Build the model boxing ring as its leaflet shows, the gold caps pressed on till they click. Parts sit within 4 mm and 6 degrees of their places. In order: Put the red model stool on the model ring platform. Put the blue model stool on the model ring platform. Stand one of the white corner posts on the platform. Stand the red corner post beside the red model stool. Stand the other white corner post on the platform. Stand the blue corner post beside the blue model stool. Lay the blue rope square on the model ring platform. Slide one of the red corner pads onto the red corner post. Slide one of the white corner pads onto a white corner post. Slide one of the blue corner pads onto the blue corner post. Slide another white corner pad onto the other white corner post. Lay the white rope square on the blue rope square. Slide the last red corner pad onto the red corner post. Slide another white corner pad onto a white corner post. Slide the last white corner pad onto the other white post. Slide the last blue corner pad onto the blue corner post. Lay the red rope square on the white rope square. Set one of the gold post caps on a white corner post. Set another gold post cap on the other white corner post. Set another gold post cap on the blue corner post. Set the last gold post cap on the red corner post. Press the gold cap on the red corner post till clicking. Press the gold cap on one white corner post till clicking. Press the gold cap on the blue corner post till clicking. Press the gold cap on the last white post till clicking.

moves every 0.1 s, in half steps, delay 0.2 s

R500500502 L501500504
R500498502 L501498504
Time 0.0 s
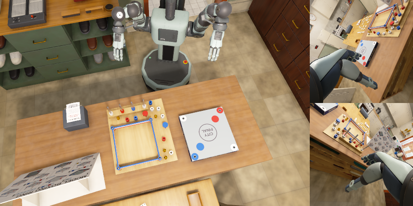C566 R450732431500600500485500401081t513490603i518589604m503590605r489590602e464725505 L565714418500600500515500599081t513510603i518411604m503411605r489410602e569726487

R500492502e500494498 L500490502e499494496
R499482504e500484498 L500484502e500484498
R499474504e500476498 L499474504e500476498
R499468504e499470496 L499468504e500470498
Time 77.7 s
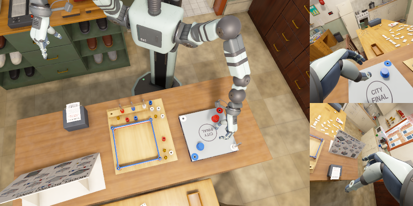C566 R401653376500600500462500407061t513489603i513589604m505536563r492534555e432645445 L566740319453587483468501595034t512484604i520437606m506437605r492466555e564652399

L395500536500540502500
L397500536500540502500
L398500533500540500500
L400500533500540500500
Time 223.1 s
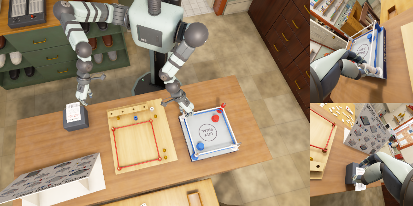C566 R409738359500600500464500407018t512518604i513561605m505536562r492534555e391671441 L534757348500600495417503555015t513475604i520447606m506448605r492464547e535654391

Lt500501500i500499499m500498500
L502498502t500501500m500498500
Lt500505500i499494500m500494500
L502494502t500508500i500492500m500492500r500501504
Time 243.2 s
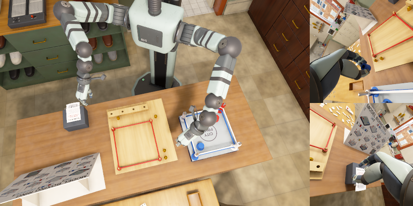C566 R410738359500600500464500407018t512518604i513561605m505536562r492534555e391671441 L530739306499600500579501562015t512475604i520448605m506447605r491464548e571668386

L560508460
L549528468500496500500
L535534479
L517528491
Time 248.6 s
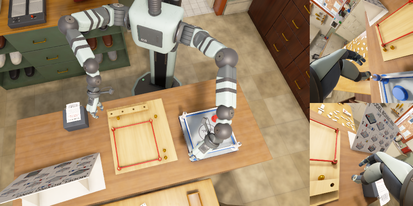C566 R421754348515599492455500411020t512517604i513562605m505536562r492534555e394681430 L541741294498600503573500568030t512482604i520440606m505439605r492467556e569677379

hold
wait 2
Lt500503501i499496501m500503499
Lt500511502i497487502m500514490
Lt500520501i496478500m500521476
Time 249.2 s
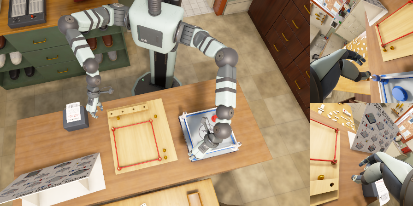C566 R420754348515599492455500411020t512517604i513562605m505536562r492534555e394681430 L541741295498600503573500568030t512482604i520440606m505439605r492467556e569676379

Lt501524498i496476497m500521463
Lt501519497i495483496m501510469
Lm501504483
Lm500502494
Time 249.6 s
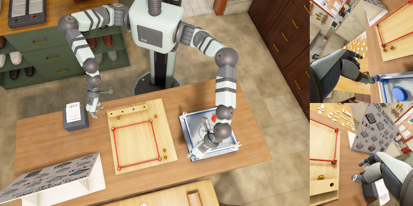C566 R420754348515599492455500411020t512517604i513562605m505536562r492534555e394681430 L541741295498600503573500568051t512503605i516416606m505462576r492467556e569676379

Lm500501496
Lm500500497
hold
hold
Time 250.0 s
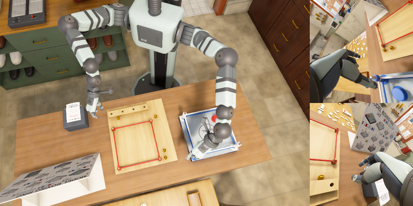C566 R420754348515599492455500411020t512517604i513562605m505536562r492534555e394681430 L541741295498600503573500568061t513510603i513411604m505464563r492467556e569676379

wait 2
R506508497500500498500 L488492502500498500500t500493502i500508502
R513518491497502494500 L476484501500496502500t500489502i500511502
R523534479494506491500 L455478498503494504500t500487501i500514501
R531546470491510485500 L440478497505490503500t500488500i500512500
R538554464491510483500 L432494497505486505500t500491500i500511500
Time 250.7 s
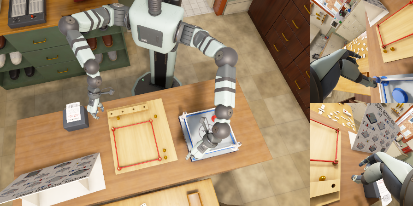C566 R422756346517598491454500411020t512517604i513562605m505536562r492534555e395684428 L538739294497600503572500569049t513503605i513419605m505464563r492467556e567675379

R536552465491510483500 L432516497505484507500t500491500i500511500
R528540474493508487500e512546475 L436548498505484507500t500490500i500511500
R520524486495504493500 L440570497505484505500t500490500i500505500
R509510494 L439584499503484506500t500492500i500505500
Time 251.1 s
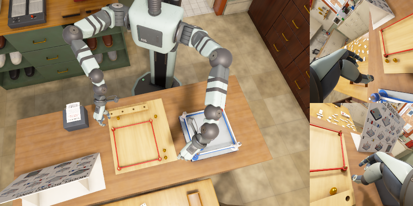C566 R429766339526595485449500414020t512517604i513562605m505536562r492534555e398691422 L525739293493600506566500575033t513493605i513431605m505464563r492467556e562675377

L437586500503486507500t500499499i500504499m500500499r500500499
L441582499503488506500t500501500i500501500r500499500
L449572498503490504500t500498500i500501500
L464550501501494504500t500496500i500502500
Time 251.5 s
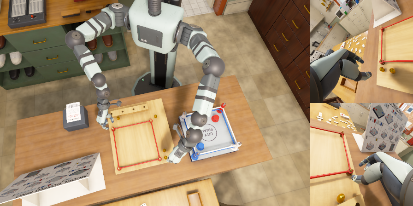C566 R432769336529594482447500415020t512517604i513562605m505536562r492534555e399695420 L511758292487599509556500583020t513484605i513440605m505464562r492467555e554686370

L478530502t500499500i499500500m500500501
L490510502t500498500i500501500
Lt499500500i500499500
L501498504r500501500
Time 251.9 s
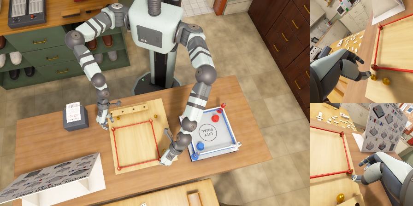C566 R432769336529594482447500415020t512517604i513562605m505536562r492534555e399694420 L504768291485598509553500585018t513482605i513440605m505464562r492466556e550692368

hold
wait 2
L501496504500498500500
hold
hold
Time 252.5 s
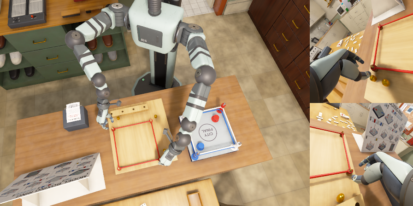C566 R432769336529594482447500415020t512517604i513562605m505536562r492534555e399695420 L504768291485598509553500585018t512482605i513440605m505464563r492467556e550692368

L500498502
hold
hold
R501508496500502500500 L491510504500502500500
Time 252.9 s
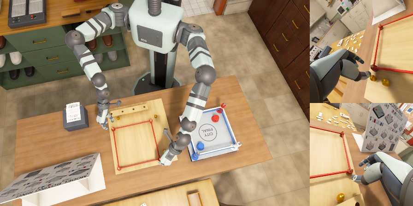C566 R432769337529594482447500415020t512517604i513562605m505536562r492534555e399695420 L504768291485598509552500585018t512482605i513440605m505464563r492467556e550691368

R504518489 L482520501500504500500
R504522491 L484522501
R505518495 L493518503
R506520499 L495522507
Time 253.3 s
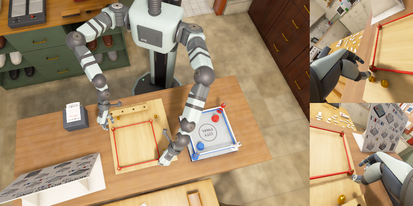C566 R433772335528594482447500415020t512517604i513562605m505536562r492534555e401697418 L502771291485598510554500584018t512482605i513440605m505464563r492467556e548695367

R508526499 L496530509
R508526499 L495528507
R506516499 L497518505
R502508502 L498508502
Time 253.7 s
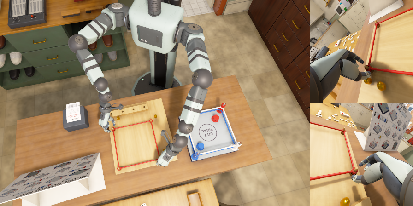C566 R434777334528594482447500415020t512517604i513562605m505536562r492534555e403700417 L501777291485598510554500584018t512482605i513440605m505464563r492467556e547698367

hold
hold
hold
hold
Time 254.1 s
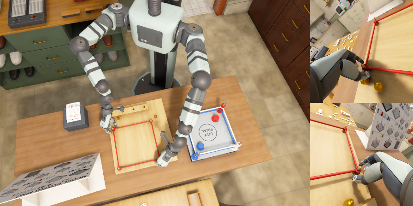C566 R435779333528594482447500415020t512517604i513562605m505536562r492534555e403700416 L500779291485598510554500584018t512482605i513440605m505464563r492467556e547699367

hold
Rt500503500i500496500 Lt500496500i499502500
Rt500507500i500493500 Lt500493500i499506500
Rt500510500i500490500 Lt500490500i500509500
Rt500507500i500493500 Lt501495500i501510500
Rt501504499i501494498r500500499 Lt500501500i500505500
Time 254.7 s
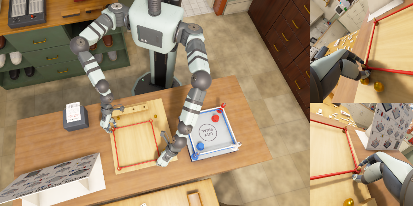C566 R435779333528594482447500415011t512522604i513556606m505536562r492534555e403700416 L500779291485598510554500584010t512476605i512444605m505464563r492467556e547699367

Rt501507498i501491497m500500497r500500497 Lt500497499i500501499
L499498504t501491497i501504498m500500498r500499498
Rt501508498i501494498 Lm500500497r500500497
R500494502m500500497r500500498 L501492504t501494499i501503500
R500486502r500500498 L499486504i500503499m500500497r500500498
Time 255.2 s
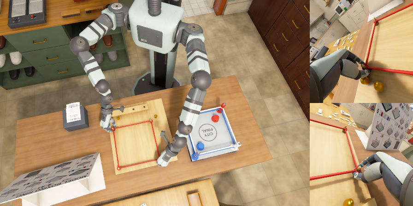C566 R435779333528594482447500415007t513525604i513552605m505536560r492534553e403700416 L500779291485598510554500584008t512476605i513447605m505464563r492466555e547699367

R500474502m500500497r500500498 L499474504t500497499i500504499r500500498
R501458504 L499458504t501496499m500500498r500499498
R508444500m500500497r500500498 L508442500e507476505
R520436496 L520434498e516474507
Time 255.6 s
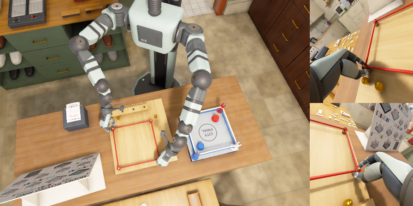C566 R435776333528594482447500415006t513525604i513553605m505536557r492534551e403699417 L500776291485598510554500584007t512474604i513446605m505464559r492466552e547697367

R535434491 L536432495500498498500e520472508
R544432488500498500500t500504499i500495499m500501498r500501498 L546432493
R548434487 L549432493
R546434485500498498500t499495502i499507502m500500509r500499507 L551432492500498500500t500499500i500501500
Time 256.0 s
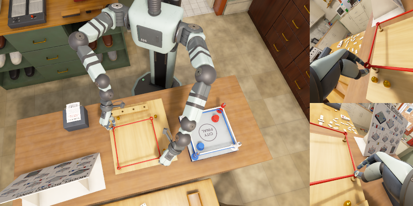C566 R438764332528594482447500416000t514531603i514548603m505536554r492534549e405692417 L504764290485598509553500585003t513472604i513449605m505464558r492465551e551690369

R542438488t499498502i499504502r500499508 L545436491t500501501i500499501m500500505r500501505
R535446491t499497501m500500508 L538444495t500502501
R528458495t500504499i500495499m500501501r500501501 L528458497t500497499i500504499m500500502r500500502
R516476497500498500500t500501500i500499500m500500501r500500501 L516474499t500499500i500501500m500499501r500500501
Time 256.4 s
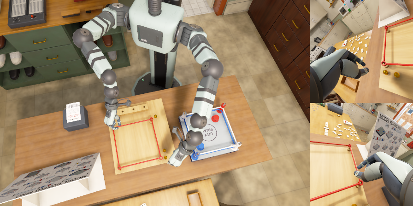C566 R449751329529594482448500415002t513529604i513551605m505536560r492533553e413685415 L515750288485598509552500585001t513470604i513450605m505464558r492466552e556684372

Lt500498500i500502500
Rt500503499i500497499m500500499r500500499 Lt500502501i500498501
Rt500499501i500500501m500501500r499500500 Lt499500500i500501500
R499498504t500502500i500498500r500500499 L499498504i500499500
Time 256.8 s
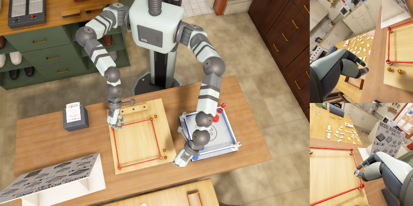C566 R453745328529594483448500414000t513530604i513549605m505536562r492534555e417682414 L519744287485598509552500585000t513470604i513451605m506463562r492466555e557682372

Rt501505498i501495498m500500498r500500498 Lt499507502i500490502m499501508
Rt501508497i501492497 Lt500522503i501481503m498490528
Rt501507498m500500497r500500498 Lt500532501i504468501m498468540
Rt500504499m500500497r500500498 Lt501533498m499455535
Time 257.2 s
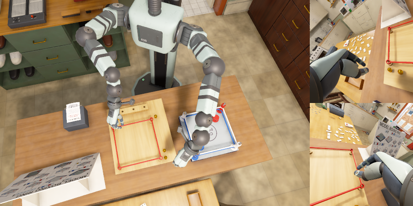C566 R452745328529594483448500414000t513532604i514547605m505537562r492534554e417682414 L519745287485598509552500585002t512471604i513449605m505463563r492466555e557682372

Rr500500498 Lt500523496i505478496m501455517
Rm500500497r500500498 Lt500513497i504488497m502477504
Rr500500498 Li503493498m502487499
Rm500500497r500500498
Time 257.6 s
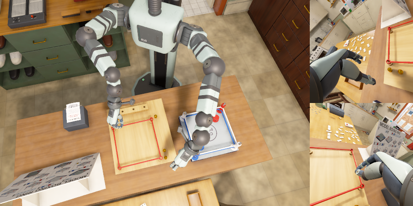C566 R453745328529594483448500414000t513535603i514544604m506537558r492534551e417682414 L519745287485598509552500585078t513507604i518415606m504418606r492466555e557682372

Rt499495502i499505502m500500502r500500505
R497502505t500491502i499508502r500500505 L499498504500498500500t500493501i500503501m500504500
R489508508t500488501i499511501r500500505 L495502507500494500500t500489501i500506501m500509500
R478518512498500498500t500488500i499512500m500500502 L492506510500488502500t500488501i500509501m500512500
